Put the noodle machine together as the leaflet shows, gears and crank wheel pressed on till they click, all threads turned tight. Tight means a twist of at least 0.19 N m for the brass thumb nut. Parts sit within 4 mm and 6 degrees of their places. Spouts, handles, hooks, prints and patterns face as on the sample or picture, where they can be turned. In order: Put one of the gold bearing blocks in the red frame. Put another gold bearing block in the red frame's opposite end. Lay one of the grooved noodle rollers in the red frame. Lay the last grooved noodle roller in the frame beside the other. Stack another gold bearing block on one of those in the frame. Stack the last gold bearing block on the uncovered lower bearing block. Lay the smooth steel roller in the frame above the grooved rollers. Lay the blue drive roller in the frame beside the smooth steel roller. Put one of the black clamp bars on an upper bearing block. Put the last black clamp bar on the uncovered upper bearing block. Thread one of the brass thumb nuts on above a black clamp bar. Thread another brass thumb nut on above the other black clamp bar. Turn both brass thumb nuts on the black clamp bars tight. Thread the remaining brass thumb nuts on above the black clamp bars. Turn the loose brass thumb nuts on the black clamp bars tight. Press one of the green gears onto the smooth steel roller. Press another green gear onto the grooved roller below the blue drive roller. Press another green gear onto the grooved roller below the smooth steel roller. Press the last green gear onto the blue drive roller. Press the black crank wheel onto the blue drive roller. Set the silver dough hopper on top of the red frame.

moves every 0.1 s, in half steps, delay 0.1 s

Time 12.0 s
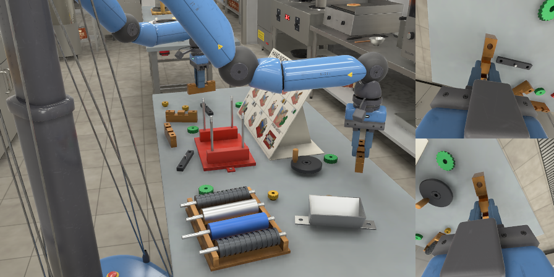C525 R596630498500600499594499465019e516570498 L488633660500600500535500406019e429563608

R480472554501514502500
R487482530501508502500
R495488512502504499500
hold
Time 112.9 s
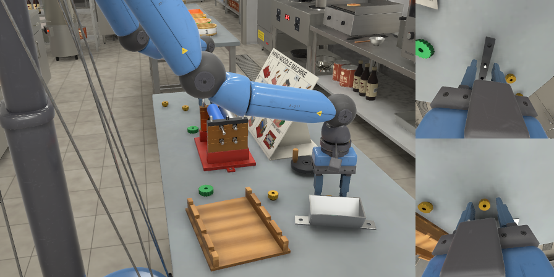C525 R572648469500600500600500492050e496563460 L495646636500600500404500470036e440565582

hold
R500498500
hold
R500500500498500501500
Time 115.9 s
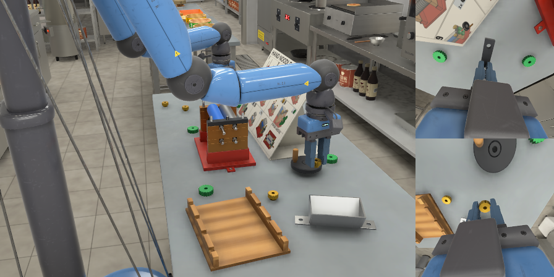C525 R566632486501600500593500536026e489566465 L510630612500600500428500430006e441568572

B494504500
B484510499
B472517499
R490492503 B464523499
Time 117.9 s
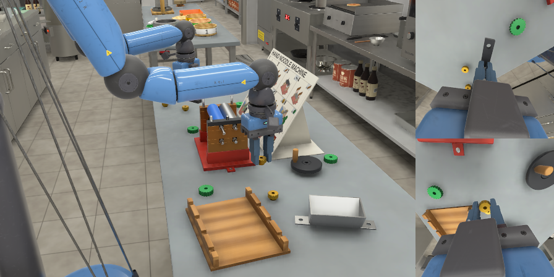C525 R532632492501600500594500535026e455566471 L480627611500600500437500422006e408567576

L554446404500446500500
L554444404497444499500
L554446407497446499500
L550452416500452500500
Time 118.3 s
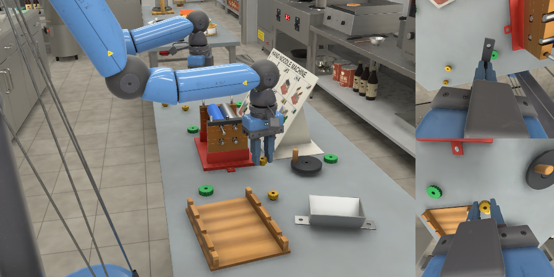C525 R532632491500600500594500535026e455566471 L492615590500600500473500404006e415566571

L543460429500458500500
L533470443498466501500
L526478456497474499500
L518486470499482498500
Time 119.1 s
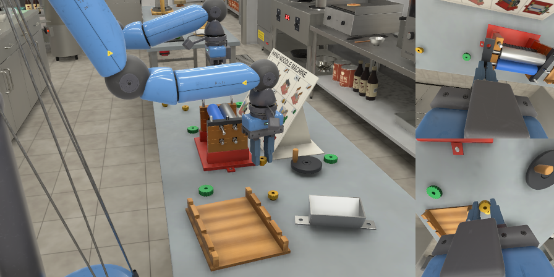C525 R532632491500600500594500535026e455566471 L504605570500600500515500401006e426561565

hold
hold
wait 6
L499500487
L500500475
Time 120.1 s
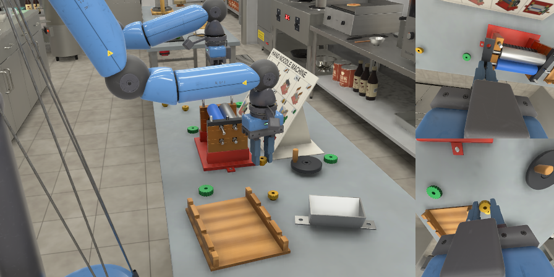C525 R532632491500600500594500535026e455566471 L504605570500600500515500401006e426561565

L501502468499500498500
L501504465
L501510477
L501514490
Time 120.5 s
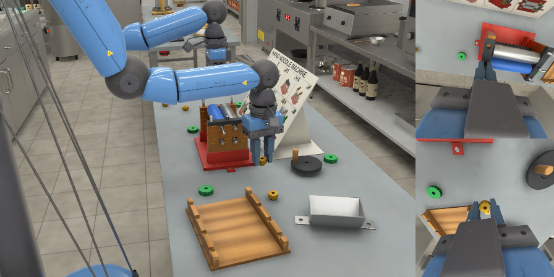C525 R532632491500600500594500535026e455566471 L505606563500600500515500401006e426561562

L499516498
L498516501
L500518500
L500518500
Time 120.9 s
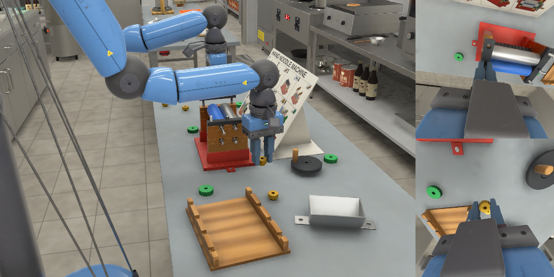C525 R532632491500600500594500535026e455566471 L505609562501600499515499401006e425561562

L500514500
L500512500
hold
hold
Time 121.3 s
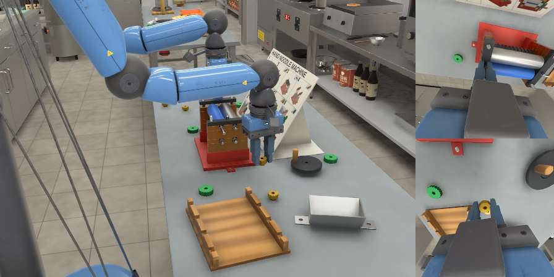C525 R532632491500600500594500535026e455566471 L505613562500600499515499401006e425561562

hold
L498502501
L498506501
L500508500
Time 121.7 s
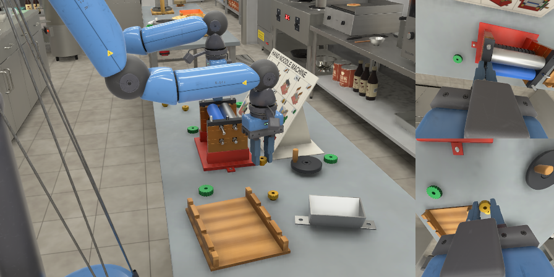C525 R532632491500600500594500535026e455566471 L505614562500600499515499401006e425561562

L499506498
L499504498
hold
hold
L498502501500500500516
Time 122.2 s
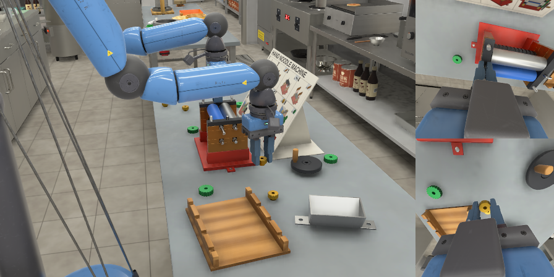C525 R532632491500600500594500535026e455566471 L505615562500600500515500401006e425561562

hold
hold
hold
L500502500
hold
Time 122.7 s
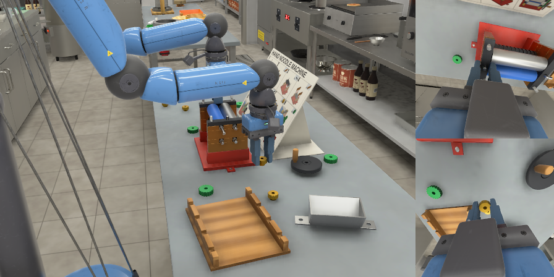C525 R532632491500600500594500535026e455566471 L505615562500600500515500401022e425561562

hold
hold
L500482500
L497466506500498500528
L479464537497488499500
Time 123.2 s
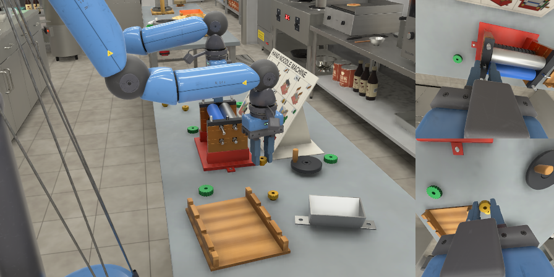C525 R532632491500600500594500535026e455566471 L505613562500600500515500401022e425561562

L460474572497476499500
L446496598498466501500
L439516609497458504500
L437530610496448502500
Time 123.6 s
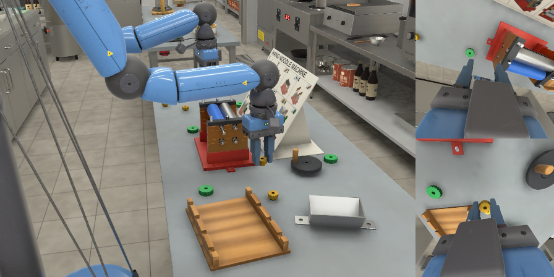C525 R532632491500600500594500535026e455566471 L496609579501600498535498406050e419564567

L440536606498440501500
L442540602501436502500
L442542598502432504500
L445544594502432504500
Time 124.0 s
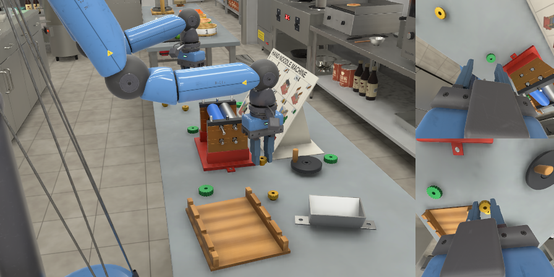C525 R532632491500600500594500535026e455566471 L483618602501600496573497432050e410567573

L447542591501432502500
L445538592501430502500
L445536594504430503500
L442532598504432503500
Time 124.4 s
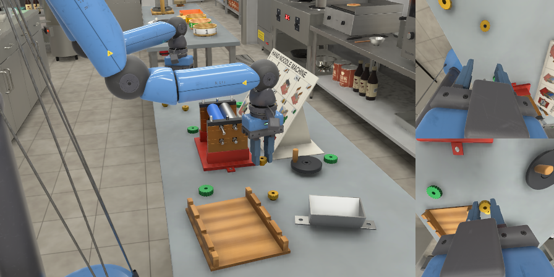C525 R532632491500600500594500535026e455566471 L470627623501600497598499479050e405568578

L439528597503434501500
L446524589503442501500
L451522577503452501500
L460522561503464501500
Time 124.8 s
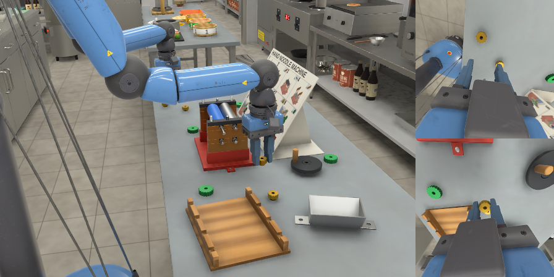C525 R532632491500600500594500535026e455566471 L458633643501600498597500526050e403567585

L472522545503474501500
L485520527503486501500
L493514513503492501500
L497508504
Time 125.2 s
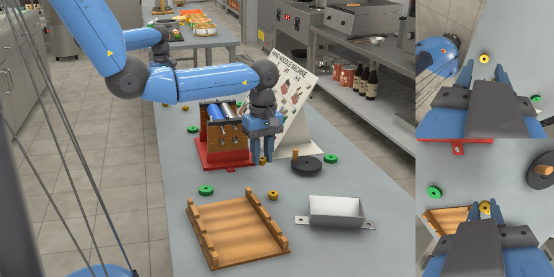C525 R532632491500600500594500535026e455566471 L453638652500600500591500542050e403566590

hold
hold
hold
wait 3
L499512498
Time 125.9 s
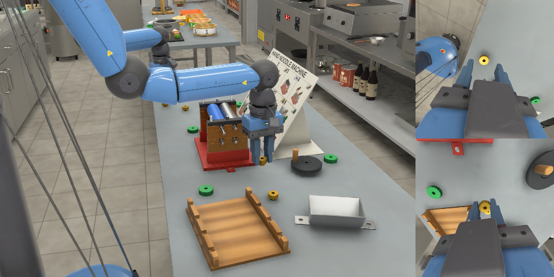C525 R532632491500600500594500535026e455566471 L452639652500600500590500543050e403565591

L498526496
L498536496
L501540497
L502534499
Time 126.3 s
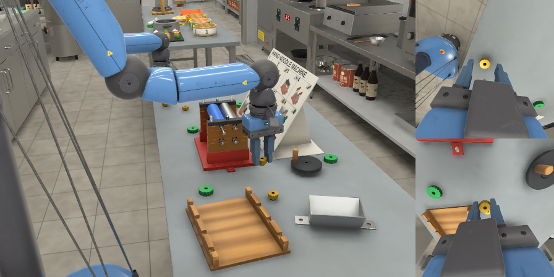C525 R532632491500600500594500535026e455566471 L452645651500600500590500543050e404565591

L500526500
hold
hold
L500500500
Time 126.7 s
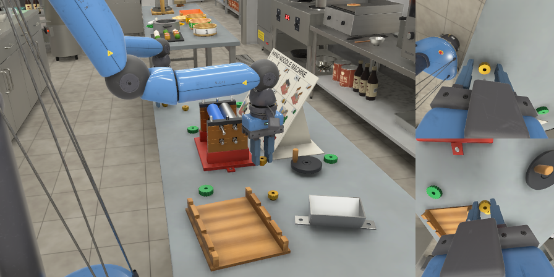C525 R532632491500600500594500535026e455566471 L452649652500600500590500543050e405564593

hold
hold
L499500498500502500460
L499500498500502500460
L500498500500500500460
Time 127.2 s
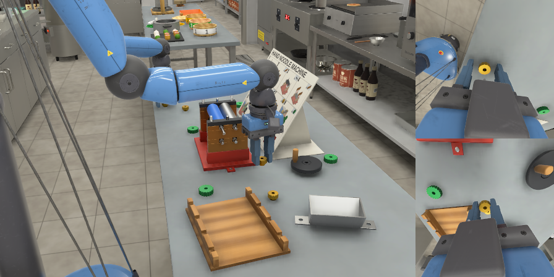C525 R532632491500600500594500535026e455566471 L452650651500600500591500542049e405564593

L500498500500500500460
L500500500500500500473
hold
hold
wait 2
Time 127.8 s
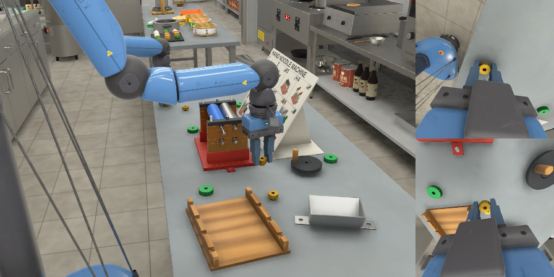C525 R532632491500600500594500535026e455566471 L452650651500600500591500542026e405564593

hold
R496492509500492500500 L498484501
R492480518498482501500 L502468495500498500500
R483464535499468503500 L513454470500492500500
R475448550500456504500 L525446441500484500500
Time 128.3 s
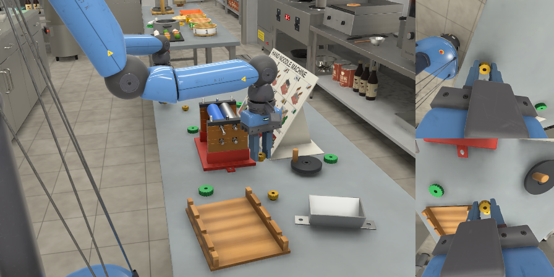C525 R531629494500600499590501544026e454566472 L453645650500600500590500544026e404565591

R470436562500448504500 L533448415500478500500
R470428569500444504500 L541452400500474500500
R471428573501448502500 L543454395497472499500
R475434571501452502500 L544456394497472499500
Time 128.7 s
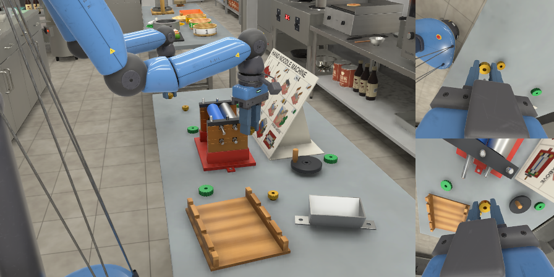C525 R524615508498600498565503576026e453566476 L461634631500600501581499559026e400569580

R478452567503458501500 L545458395498472501500
R482468562504462498500 L545458395500472500500
R487484551503468496500 L545458395499470498500
R490496540503476496500 L544458394497470499500
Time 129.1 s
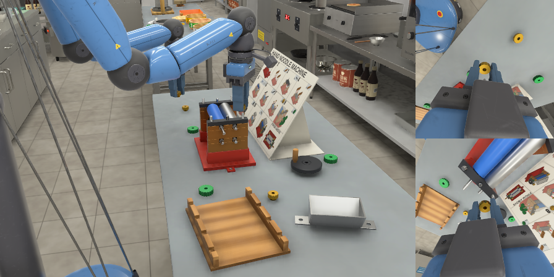C525 R520605523499600499539501592026e454564482 L471624608500600501567499574026e399571572

R493506524502484499500 L544458394498472501500
R497508511 L545458395500472500500
R500506504500498500500 L544458398500472500500
L542460402497474499500
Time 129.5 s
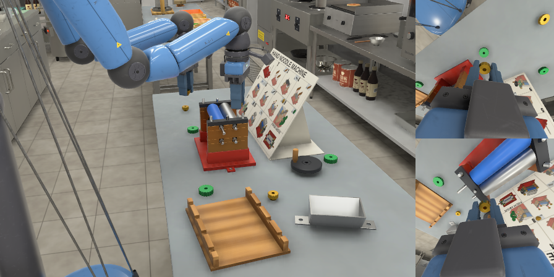C525 R519607528500600500529500596026e454564484 L480615585500600501549499587026e402570568

L537466414497478499500
L531472428500480500500
L525478441500484500500
L519484455500488500500
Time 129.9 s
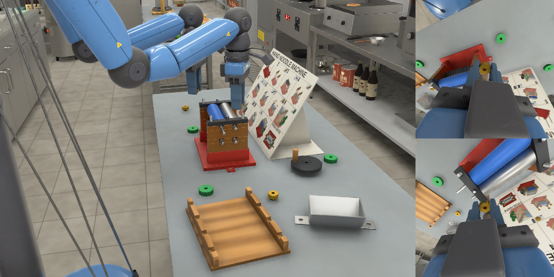C525 R519607528500600500529500596026e454564484 L488608567500600501534499594026e409568564

L513492470498492501500
L508496482497496499500
L502498492499498498500
hold
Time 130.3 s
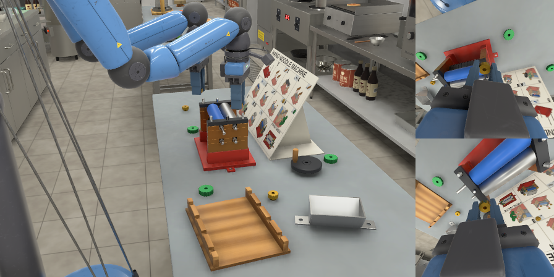C525 R519607528500600500529500596026e454564484 L490607561500600500529500596026e412567562

hold
hold
hold
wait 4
R509498495 L510500497
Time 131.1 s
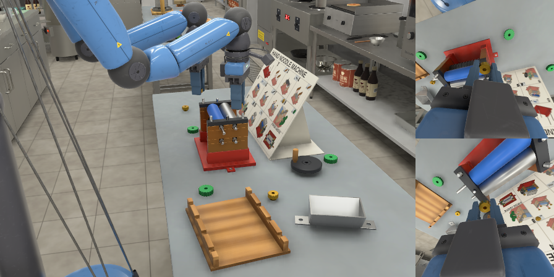C525 R519607528500600500529500596026e454564484 L490607561500600500529500596026e412567562

R517500493 L518502495
R518506492502500499500 L518506495501500502500
R513510495 L514512497
R505512497 L508512498
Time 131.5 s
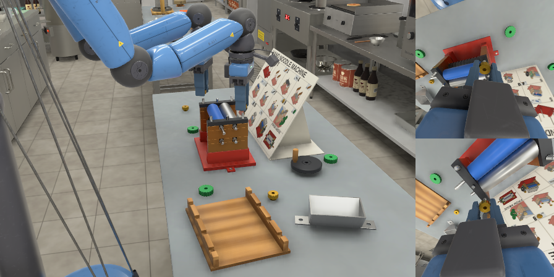C525 R522608526500600501529499596026e455563484 L493608561499600500529500596026e415566561

R500510500 L502510499
R497508499 L497508499
R497506499 L497506499
L497506499
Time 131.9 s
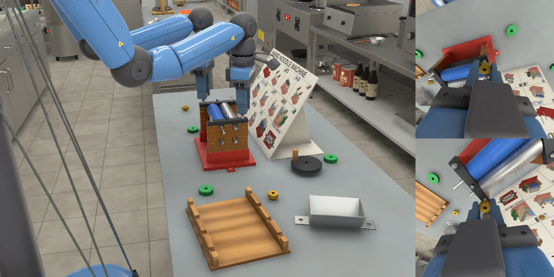C525 R523610526501600501529499596026e455563484 L494610560500600501529500596026e416566561

R502504499
hold
hold
L500506500
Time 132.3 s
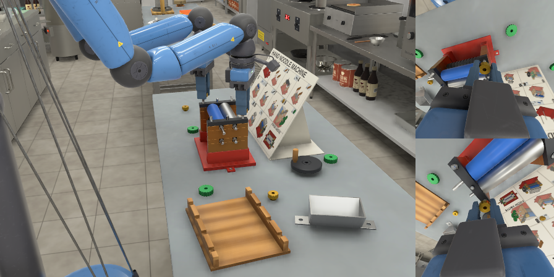C525 R522611526500600501529499596026e455563484 L494610560500600501529500596026e416566561

L503506501
hold
L500506504
L497506504
